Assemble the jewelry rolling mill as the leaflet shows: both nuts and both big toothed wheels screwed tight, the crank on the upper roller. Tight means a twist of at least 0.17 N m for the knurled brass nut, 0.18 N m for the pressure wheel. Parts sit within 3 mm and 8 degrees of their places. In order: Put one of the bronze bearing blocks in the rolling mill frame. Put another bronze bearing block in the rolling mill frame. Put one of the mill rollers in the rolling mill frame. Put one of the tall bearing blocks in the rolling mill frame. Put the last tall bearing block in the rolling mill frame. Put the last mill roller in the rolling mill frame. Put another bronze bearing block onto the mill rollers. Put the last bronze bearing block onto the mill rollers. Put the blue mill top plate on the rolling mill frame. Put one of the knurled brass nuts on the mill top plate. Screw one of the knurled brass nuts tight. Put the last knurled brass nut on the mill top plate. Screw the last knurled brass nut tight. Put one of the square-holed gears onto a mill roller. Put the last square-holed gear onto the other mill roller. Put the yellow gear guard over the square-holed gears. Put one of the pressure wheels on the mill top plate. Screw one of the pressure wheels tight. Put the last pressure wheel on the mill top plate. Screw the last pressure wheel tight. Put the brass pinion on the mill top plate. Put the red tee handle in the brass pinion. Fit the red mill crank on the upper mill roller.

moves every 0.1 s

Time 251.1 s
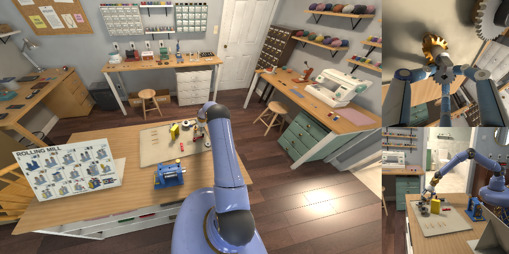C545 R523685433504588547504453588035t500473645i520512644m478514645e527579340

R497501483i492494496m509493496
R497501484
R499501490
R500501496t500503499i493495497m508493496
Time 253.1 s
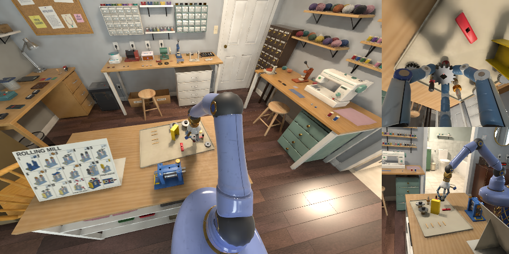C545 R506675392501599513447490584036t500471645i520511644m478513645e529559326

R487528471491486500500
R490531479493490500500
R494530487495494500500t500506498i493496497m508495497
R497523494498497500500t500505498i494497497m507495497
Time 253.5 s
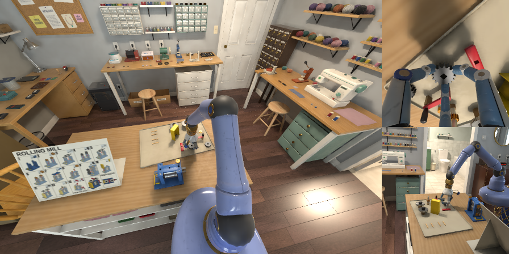C545 R503688383500600503436497577036t500471645i520511645m478513645e528565331

R500514498
R501507499m506496497
Ri495497498
Rt500506498i493496497m508495496
Rt500507498i491495496m510494495
R500501500t500506498i493496497m508495496
Rt500502499i498499499m503498499
Rt500499500i501500500m499500500
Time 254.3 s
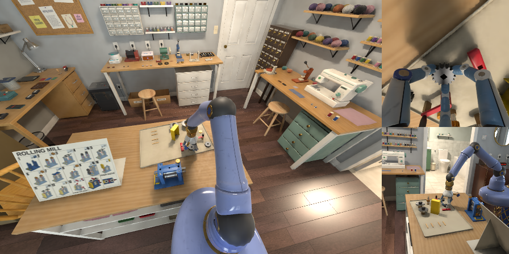C545 R503691383500600504436497577037t500471645i521512644m477513645e527567333

Rt500498500i501501500m499501500
Rt500498500i502501500m498501500
Rt500497500i502501500m498501500
Rt500493501i507504501m494503501
Rt500490502i509505502m493504501
Rt500489502
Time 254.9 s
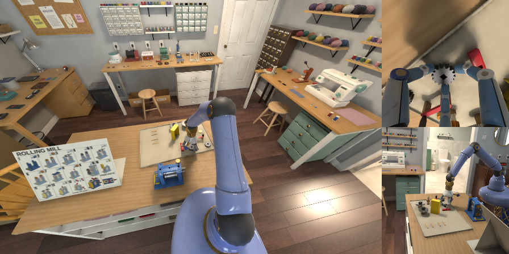C545 R503691383500600504436497577048t500466645i527515645m472516646e527567333

Rt500489502i506503501m496503501
Rt500490502m497502501
hold
Rt500493502
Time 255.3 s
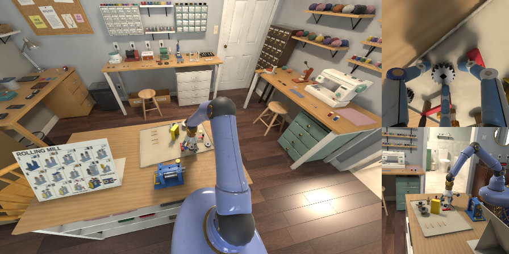C545 R503691383500600504436497577060t500460646i532518646m468519646e527567333

hold
hold
R500497499
R500492499500500500500t500496501
R500488500t500502500
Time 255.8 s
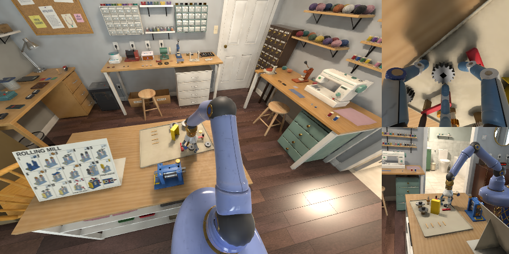C545 R503690383500600503436498577064t500455648i532518646m467519647e528566332

R500488500t500507499
Rt500507499
R499498500
hold
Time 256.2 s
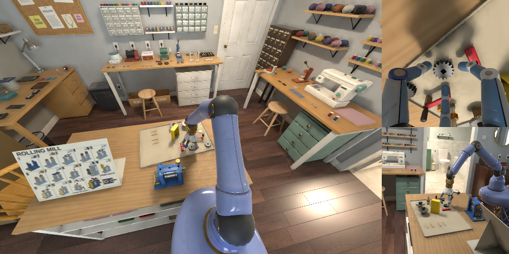C545 R503686383500600503436498577060t500461647i532518646m467519647e528564331

Rt500501500
R501498501t500503500i498499501m502498500
R503490506500497500500t500508500i493496501m507496500
R507480514500492499500t500509500m507496500
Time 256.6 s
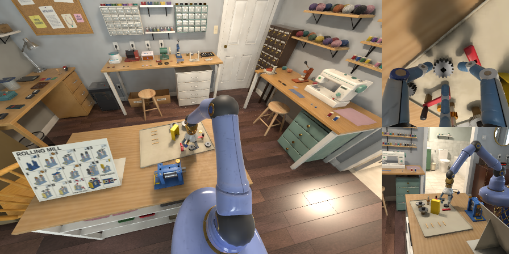C545 R503684384500600503435498576055t500464647i531517647m469518647e529564331

R513473526499482499500t500504499i495497499m505497499
R517471535499474499500t500502500i498499500m501499500
R520474540499469499500t500502500i499499500m502499500
R520478540499466499500t500505499i494497498m505497499
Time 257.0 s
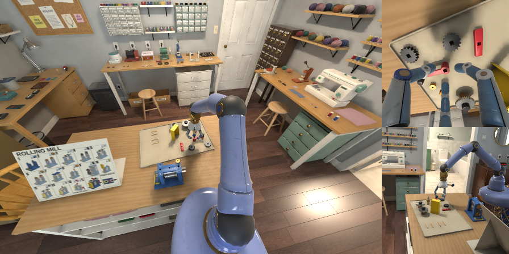C545 R509672398501600502413500549044t500470646i526515647m474515646e536567333

R520484541499465499500t500501500i498499500m501499500
R520491542499466499500t500501500i498499500m502499500
R520506542499467500500t500505499i494497498m506497498
R519521538500470500500t500500501i499500500m501500500
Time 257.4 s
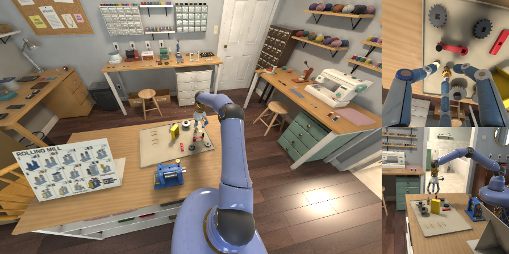C545 R518669415501600499400501500036t500473646i522513646m477513646e540582341

R513529525500479499500t500504499i494497498m505497498
R505528512501489499500t500499501i503501502m498501502
R501518504501495500500m498501501
hold
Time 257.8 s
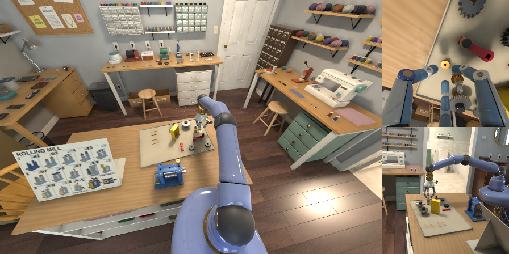C545 R521679422501600499402501479033t500474646i521512646m479512646e539596346

hold
hold
hold
R500507500
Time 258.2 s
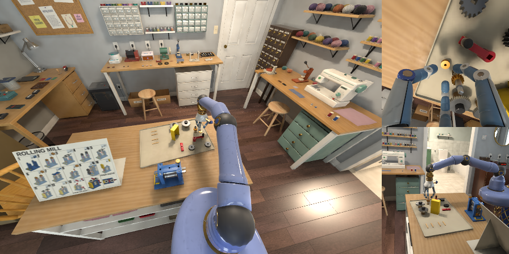C545 R521679422501600499402501479036t500474647i522513647m477513646e539596346

R501514500501500500500
R501518500
R500518500
R500518500
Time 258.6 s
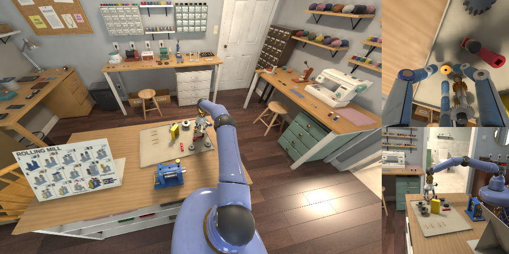C545 R522685422501600500402501478036t500474647i522513647m477513646e539599347

R500516500
R500509500
R500503500
Ri500501500
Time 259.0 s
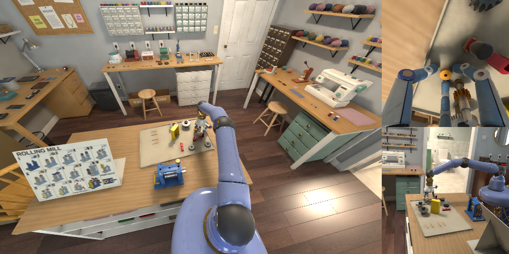C545 R522691422501600500402501478036t500474647i522512647m477513646e538602347

R500501500
Rt500503500i497499500m502499500
Rt500505500i495498500m504498500
Rt500505500
Rt500505500i495498500m504498500
Rt500505500i496497500m504498500
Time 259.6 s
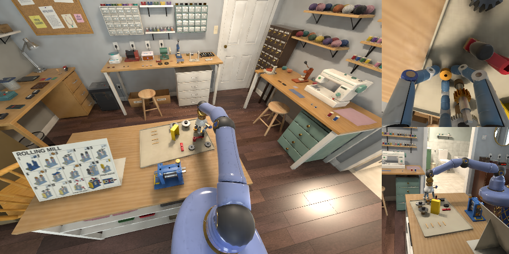C545 R522691422501600500402501479027t500479647i518511647m480511646e539602347

Rt500505500i496497500m504498500
Rt500505500i496497500m504498500
Rt500500499i500499500m502499500
Rt500504497i494497497m505497497
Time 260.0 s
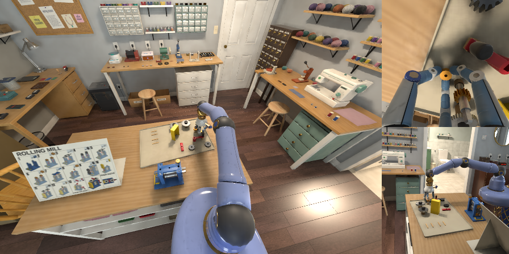C545 R522691422501600500402501479021t500482647i516509647m483510647e538601347

Rt500509495i489494494m510494494
Rt500512495i485492492m513492492
Ri486492493
Rm512493494
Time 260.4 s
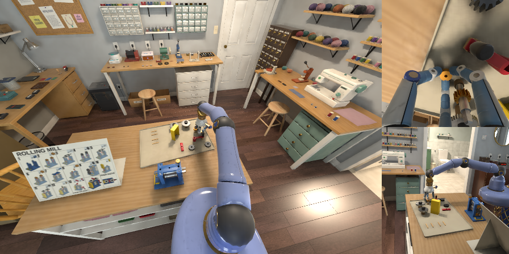C545 R522691422501600500402501479018t500484646i515509646m485509646e539602347

hold
hold
R500488500
R500477500
